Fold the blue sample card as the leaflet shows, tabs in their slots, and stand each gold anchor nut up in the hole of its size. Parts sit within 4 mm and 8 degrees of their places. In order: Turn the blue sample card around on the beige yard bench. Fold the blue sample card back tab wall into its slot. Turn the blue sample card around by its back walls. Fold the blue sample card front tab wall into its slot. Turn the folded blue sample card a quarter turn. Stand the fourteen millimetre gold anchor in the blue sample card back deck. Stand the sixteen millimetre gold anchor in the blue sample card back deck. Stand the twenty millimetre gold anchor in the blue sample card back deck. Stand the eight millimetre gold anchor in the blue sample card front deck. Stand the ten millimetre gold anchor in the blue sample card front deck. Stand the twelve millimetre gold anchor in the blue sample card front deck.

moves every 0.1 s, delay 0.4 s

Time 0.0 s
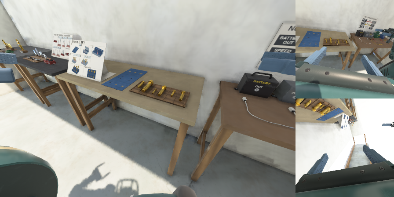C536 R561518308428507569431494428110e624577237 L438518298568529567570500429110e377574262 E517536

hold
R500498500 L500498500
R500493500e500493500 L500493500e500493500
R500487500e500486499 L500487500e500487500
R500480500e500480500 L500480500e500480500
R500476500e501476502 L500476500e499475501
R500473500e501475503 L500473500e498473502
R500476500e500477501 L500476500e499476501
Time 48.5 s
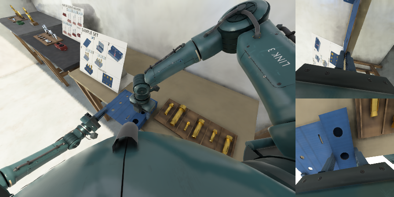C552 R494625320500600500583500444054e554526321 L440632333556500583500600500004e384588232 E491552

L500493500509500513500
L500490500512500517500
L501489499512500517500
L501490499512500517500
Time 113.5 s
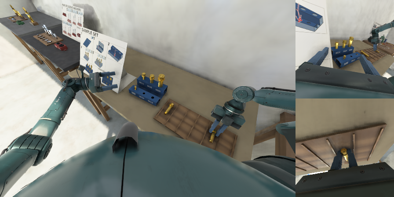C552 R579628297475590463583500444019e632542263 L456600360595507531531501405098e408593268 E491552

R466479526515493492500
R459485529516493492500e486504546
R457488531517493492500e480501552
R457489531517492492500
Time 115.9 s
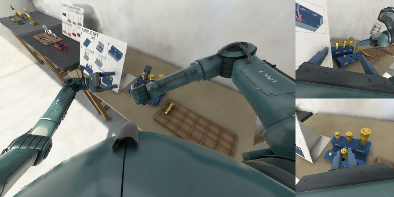C552 R495603356506552585600494497019e560548321 L456601360595507531531501405098e408593268 E491552

hold
hold
hold
hold
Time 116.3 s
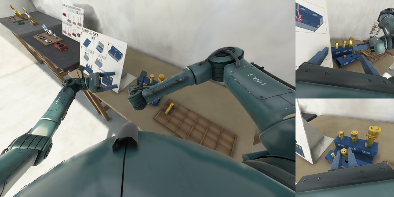C552 R494607357505550587600493498019e559550321 L456601360595507531531501405098e408593268 E491552

R498503500500500501500
R496505500
R496507500500500501500
R499508500
R500510500
R500509500
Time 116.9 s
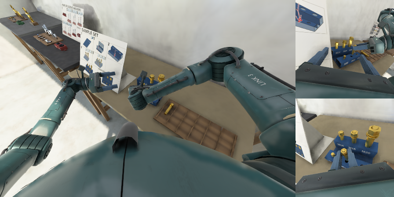C552 R494608357505550586600494498019e558551321 L456601360595507531531501405098e408593268 E491552

R500505500
hold
hold
R501504499500500504500
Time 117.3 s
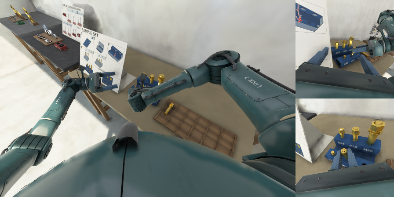C552 R493611357505550586600494498019e558553320 L456601360595507531531501405098e408593268 E491552

R503508499500500508500
R503512499
R501513500
R500512500500500500500e496505499
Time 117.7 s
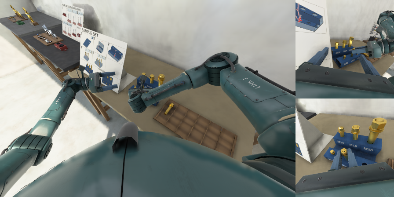C552 R493612357505550587600494498019e557554320 L456601360595507531531501405098e408593268 E491552

R500509500e496504499
R500505500e498501500
hold
hold
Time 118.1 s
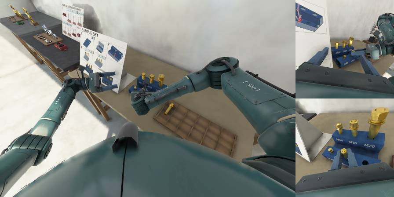C552 R494618357501550587600501498019e560557319 L456601360595507531531501405098e408593268 E491552

hold
R500501500500500500510
hold
hold
hold
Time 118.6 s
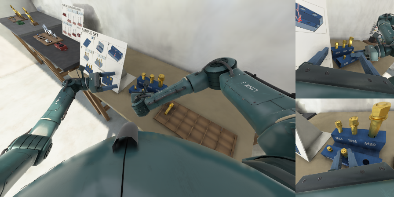C552 R494619357501550587600501498019e559557319 L456601360595507531531501405098e408593269 E491552

hold
hold
R500499498
R500494488
R501489477499501500506
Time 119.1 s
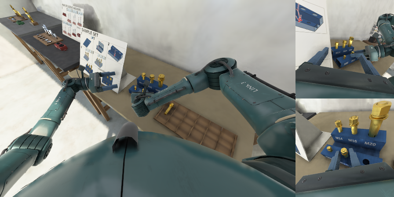C552 R494619357501550587600501498029e559557319 L456601360595507531531501405098e408593268 E491552

R505484472494502501500
R510483476489504502500e513488502
R514484485485506503500
R515487492483507503500
R516488495482507503500
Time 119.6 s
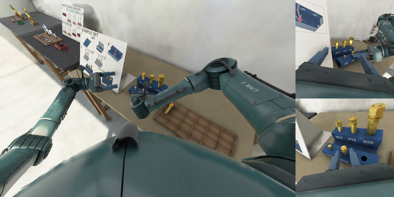C552 R494616350502551586600501497035e560557319 L456601360595507531531501405098e408593268 E491552

R516489496482507503500
R516489496482507504500
R516490496482507504500
R516492496483507504500e520491496
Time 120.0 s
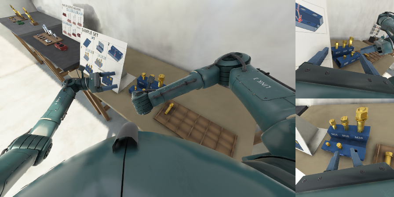C552 R499610345505566575599504490035e566553320 L456601360595507531531501405098e408593268 E491552

R516493496483507504500
R516494496483507504500
R516495496482506505500
R516498496483506505500
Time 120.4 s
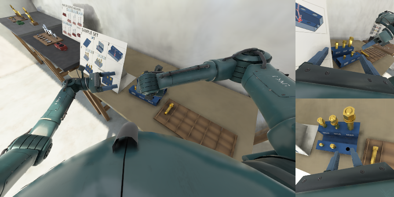C552 R506606343508585552597505478035e577549318 L456601360595507531531501405098e408593268 E491552

R516500495483506505500
R516502495483507506500
R516504495483507507500
R516507496484507507500
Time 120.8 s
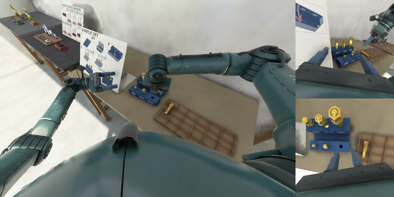C552 R512603341506595532595504469035e583547316 L456601360595507531531501405098e408593268 E491552

R516509496484507507500
R516512496484507508500
R516514495484506508500
R517516495485506508500
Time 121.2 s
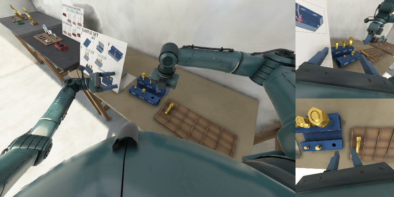C552 R520604339498600505591503458035e592550312 L456601360595507531531501405098e408593268 E491552

R516515496485507508500e512507490
R516514497485507508500
R515513497486506507500
R509509497491504505500
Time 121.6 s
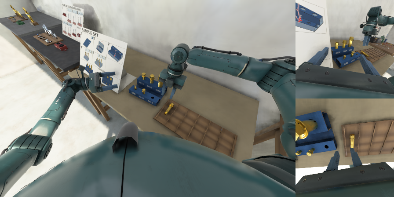C552 R526609337488598485587503450035e597553308 L456601360595507531531501405098e408593268 E491552

R503503499
hold
hold
hold
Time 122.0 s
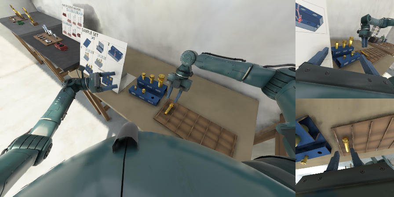C552 R533615336474590465581500441035e601557304 L456601360595507531531501405098e408593268 E491552

R498512495500500500494
R496523491
R495526490500500500494
R495521493500500500496
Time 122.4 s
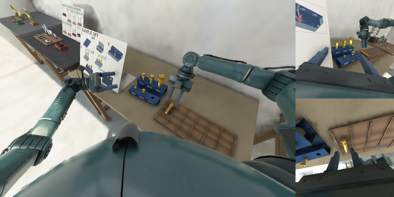C552 R533615336473589464580500441035e602557304 L456601360595507531531501405098e408593268 E491552

R495518494
R496516495
R498510496
hold
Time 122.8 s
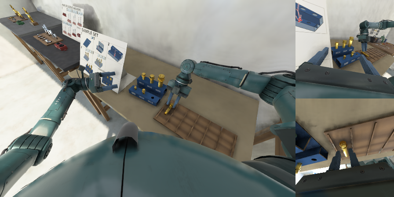C552 R531625332473589464580500441025e601561303 L456601360595507531531501405098e408593268 E491552

hold
R500503499500500500494
hold
R499503499500500500494
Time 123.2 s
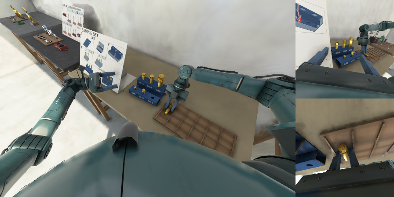C552 R530628331473589464580500441025e600563303 L456601360595507531531501405098e408593269 E491552

R499503499500500500494
R499503499500500500494
hold
hold
R499503499500500500494
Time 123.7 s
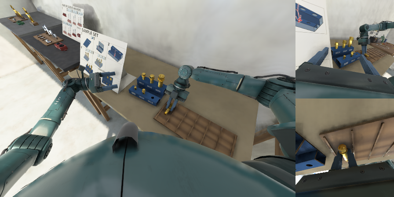C552 R530628331474589464580500441016e600563303 L456601360595507531531501405098e408593269 E491552

R499503499500500500504
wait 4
R500489500503498498500
R500476501506497496500
R499465504511495494500
R497465505513494492500e500478507
R494470507515494491500
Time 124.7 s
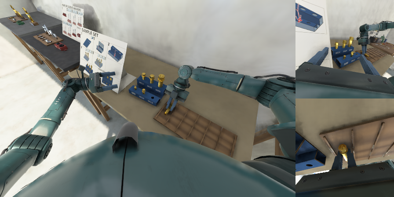C552 R530628331474590464581500441015e600563303 L456601360595507531531501405098e408593269 E491552

R492477508515494491500
R491482507515493492500
R490485508515493492500
R490487508516493492500
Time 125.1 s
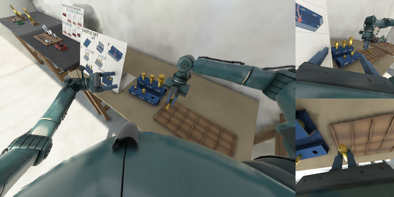C552 R529615332485596478585501447015e601556305 L456601360595507531531501405098e408593268 E491552

R489489508516494493500
R489491508516494493500
R489493509516493493500
R490494509516493494500
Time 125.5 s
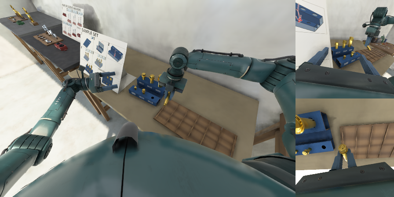C552 R526608336498600499590502455015e597551309 L456601360595507531531501405098e408593268 E491552

R490495508517494494500
R490497508517494495500e487494507
R489498508517494495500e486496507
R490498508517493495500
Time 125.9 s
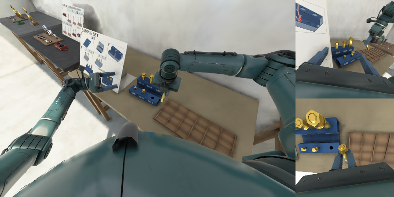C552 R521604340507596526594502466015e591548313 L456601360595507531531501405098e408593268 E491552

R489499507517493496500
R490500507517494496500
R490501507517494496500
R489502506518493496500
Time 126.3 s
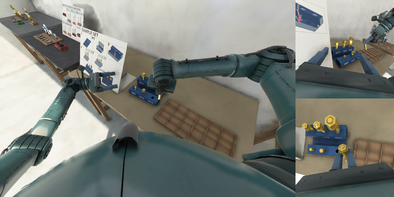C552 R516603343511586550597502475015e585547316 L456601360595507531531500405098e408593268 E491552

R489502506518493497500
R489503506517494497500e484504504
R490505506516494497500
R492511505513495497500
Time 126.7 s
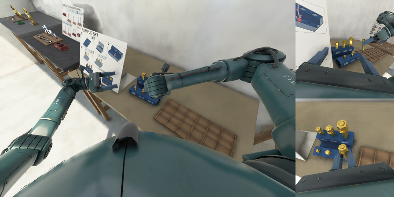C552 R512603346510573568599502483015e581548317 L456601360595507531531501405098e408593268 E491552

R495516502508497498500
R498512500
hold
hold
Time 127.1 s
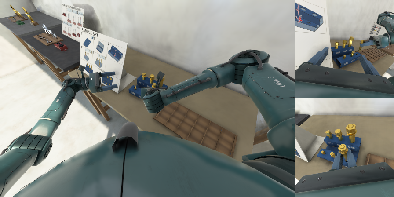C552 R508606348505553585600501494015e574552318 L456601360595507531531501405098e408593268 E491552

hold
hold
hold
hold
R500502502
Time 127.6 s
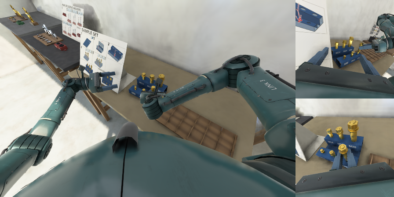C552 R507609348505550586600500495015e572554318 L456601360595507531531501405098e408593268 E491552

R500504504
R500506503
R499507501
R499509499
R500509499
R500506500
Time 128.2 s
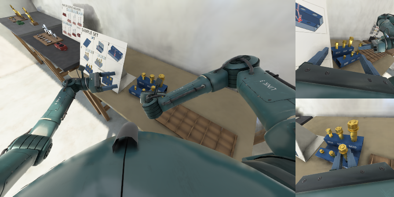C552 R507610349505550586600500494015e572555318 L456601360595507531531501405098e408593268 E491552

R500506500
hold
hold
R502504499
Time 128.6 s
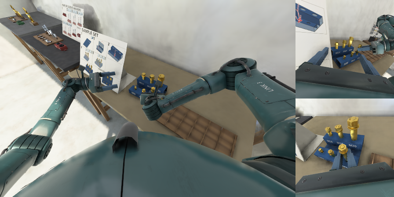C552 R507612350505549587600500494015e572557318 L456600360595507531531501405098e408593269 E491552

R503503499e502495501
R503502500e501495501
R502502502
R500500504
R499500504
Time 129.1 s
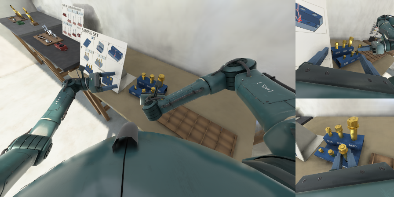C552 R507612349504549587600501495015e572557318 L456601360595507531531501405098e408593269 E491552

R498500503
R497499501
R497499499
R498499498
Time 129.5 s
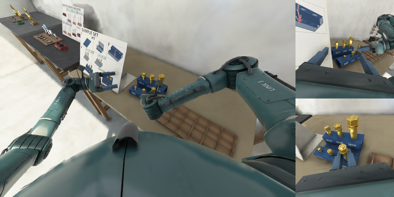C552 R507613350504551586600500495015e572556318 L456600360595507531531501405098e408593269 E491552

R499499498
R501500498
R501501499
R501503501
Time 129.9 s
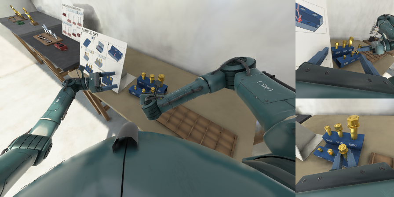C552 R507613349505551586600499494015e571556318 L456601360595507531531501405098e408593268 E491552

hold
hold
hold
R500503500501500501500
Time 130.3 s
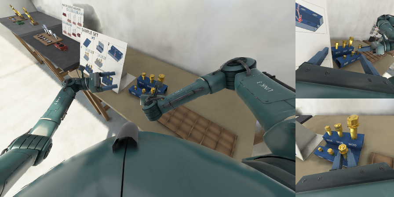C552 R507614349505550586600500495015e571556318 L456601360595507531531501405098e408593268 E491552

R500508500502500502500
R501512499
R500513499
R500511500
R500509500
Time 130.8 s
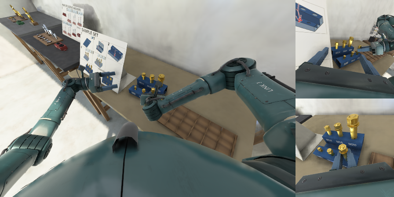C552 R507615349504550587600501495015e571558318 L456601360595507531531501405098e408593268 E491552

R500505500
hold
hold
R500502500500500500517
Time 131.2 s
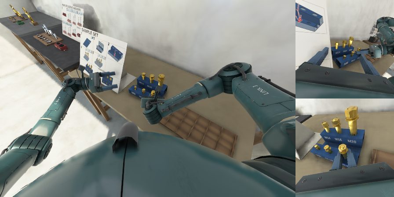C552 R507620349504549587600502495015e571561317 L456601360595507531531501405098e408593268 E491552

hold
hold
hold
R500499498
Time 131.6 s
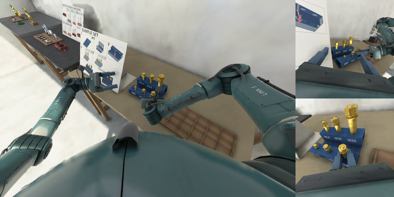C552 R507620349504549587600502495015e571561317 L456601360595507531531501405098e408593269 E491552

R499495489e498498501
R500490478499500500500e497497501
R505485470497502500500e502496501
R512484468494504501500e507498499
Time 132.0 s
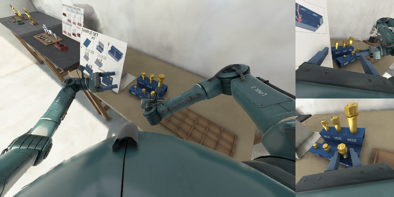C552 R507621349504548587600502495032e571561317 L456601360595507531531501405098e408593268 E491552

R520486471490507502500e517498497
R526488476487508502500e522495495
R529489479485509502500e527492494
R529488479485510502500e528493493
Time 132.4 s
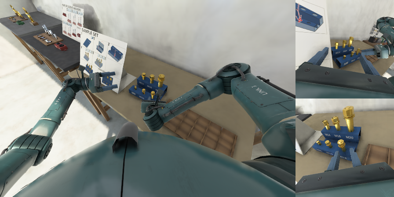C552 R509616340505551586600502493032e571561317 L456601360595507531531501405098e408593268 E491552

R529488479485510502500e528494491
R528489480486509502500e528493490
R525490482487508502500e525492490
R520491485489507502500e521493491
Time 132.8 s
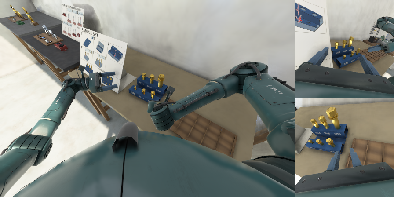C552 R521610328513568572598502480032e582558315 L456601360595507531531501405098e408593268 E491552

R512495491e512494495
R505499497498502500500e504499498
hold
hold
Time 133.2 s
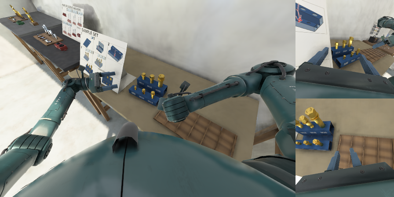C552 R530606321518580557595501469032e591555311 L456601360595507531531501405098e408593268 E491552

hold
hold
hold
hold
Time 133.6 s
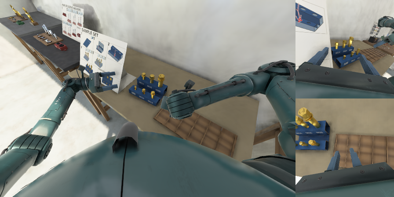C552 R532606320519582554594500467032e594554310 L456601360595507531531501405098e408593268 E491552

hold
hold
hold
hold
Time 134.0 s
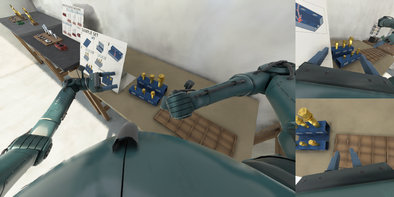C552 R532606320519582554594500467032e594554310 L456601360595507531531501405098e408593268 E491552

hold
hold
hold
hold
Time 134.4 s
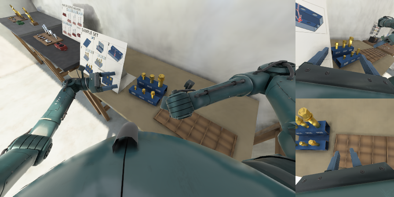C552 R532606320519582554594500467032e594554310 L456601360595507531531501405098e408593268 E491552

done
